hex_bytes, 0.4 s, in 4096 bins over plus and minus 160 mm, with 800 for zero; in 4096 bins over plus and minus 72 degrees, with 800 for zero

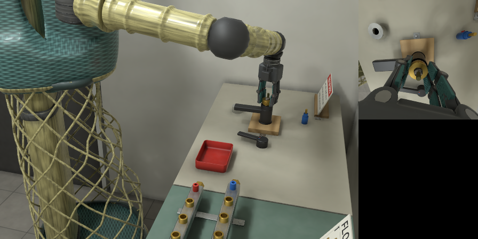R 353 718 1525, 0 100 0, 80 0 -60, 39. Base. Camera 842, 0 47 88, 100 0 0

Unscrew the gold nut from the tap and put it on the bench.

8008008008027FD307FFF800800800
